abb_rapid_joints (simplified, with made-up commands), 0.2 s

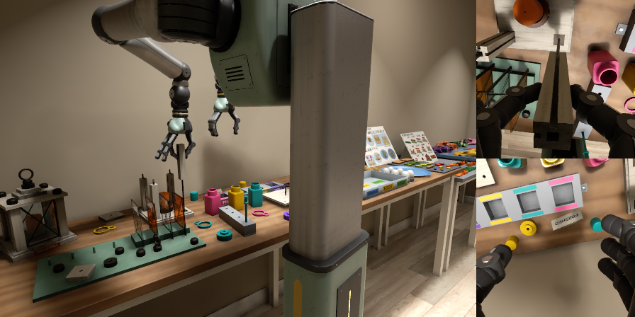R joints 112 38 -116 110 -72 12 86, 505 -197 328, 0 0 -100, 27 96 0, 84, tips 0 -51 145, 23 49 147, 0 51 147, -23 49 147. L joints 100 10 -113 95 -70 7 -101, 503 28 252, 1 4 -100, -8 -100 -4, 16, tips 0 18 143, 23 -86 142, 0 -16 145, -23 -78 145. Torso joints 923. Base. Camera -416 543 426, 74 -65 -18, -66 -75 -2
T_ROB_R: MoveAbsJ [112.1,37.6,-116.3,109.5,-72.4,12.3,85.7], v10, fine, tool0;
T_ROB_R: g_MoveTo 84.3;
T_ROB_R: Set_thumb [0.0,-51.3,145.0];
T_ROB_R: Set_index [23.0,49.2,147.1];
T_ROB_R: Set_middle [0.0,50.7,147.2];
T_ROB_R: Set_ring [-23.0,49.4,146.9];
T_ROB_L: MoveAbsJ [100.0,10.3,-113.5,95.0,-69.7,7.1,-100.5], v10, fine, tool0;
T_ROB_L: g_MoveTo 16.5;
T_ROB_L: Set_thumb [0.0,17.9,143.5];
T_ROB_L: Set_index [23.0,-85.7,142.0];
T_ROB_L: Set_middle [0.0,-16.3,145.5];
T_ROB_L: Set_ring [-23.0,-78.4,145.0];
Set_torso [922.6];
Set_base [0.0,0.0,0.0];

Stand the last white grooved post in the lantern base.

T_ROB_R: MoveAbsJ [112.1,37.7,-116.3,109.6,-72.4,12.2,85.7], v10, fine, tool0;
T_ROB_R: g_MoveTo 84.4;
T_ROB_R: Set_thumb [0.0,-51.7,145.0];
T_ROB_R: Set_index [23.0,49.0,147.1];
T_ROB_R: Set_ring [-23.0,49.2,146.8];
T_ROB_L: MoveAbsJ [99.7,10.3,-113.7,94.9,-69.5,6.8,-100.6], v20, fine, tool0;
T_ROB_L: g_MoveTo 1.9;
T_ROB_L: Set_thumb [0.0,-10.2,128.0];
T_ROB_L: Set_index [23.0,-86.3,141.7];
T_ROB_L: Set_middle [0.0,27.7,116.5];
T_ROB_L: Set_ring [-23.0,-78.6,145.0];
Set_base [0.3,0.2,0.0];
